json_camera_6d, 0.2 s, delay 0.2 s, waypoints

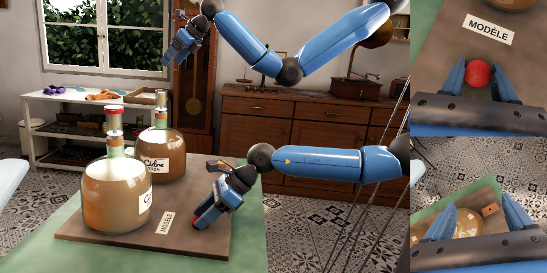R -116 -264 1070, -62 61 50, 45 -25 86, 75. L -12 211 794, -68 71 19, -6 -32 95, 44. Base. Camera 483, 5 -95 -31
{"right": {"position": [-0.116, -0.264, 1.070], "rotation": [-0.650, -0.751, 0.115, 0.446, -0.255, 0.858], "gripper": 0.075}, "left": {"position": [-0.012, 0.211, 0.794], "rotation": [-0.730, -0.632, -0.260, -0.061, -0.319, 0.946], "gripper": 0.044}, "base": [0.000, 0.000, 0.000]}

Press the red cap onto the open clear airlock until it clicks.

{"right": {"position": [-0.117, -0.297, 1.129], "rotation": [-0.612, -0.772, 0.170, 0.523, -0.235, 0.819], "gripper": 0.080}, "left": {"position": [-0.012, 0.209, 0.794], "rotation": [-0.726, -0.638, -0.257, -0.060, -0.314, 0.948], "gripper": 0.034}, "base": [0.000, 0.000, 0.000]}
